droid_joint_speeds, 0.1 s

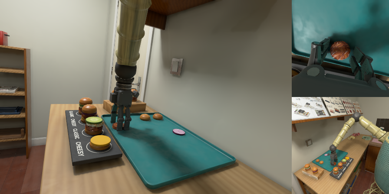R joints 124 8 39 106 -57 -44 70, 681 31 24, 0 0 -100, -6 -100 0, 71. Torso joints 672. Base. Camera 415 -539 285, 54 81 -21, 84 -53 14

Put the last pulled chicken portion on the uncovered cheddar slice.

[0.00, 0.00, 0.00, 0.00, 0.00, 0.00, 0.00, 0.57, 0.000, 0.000, 0.000, 0.00]
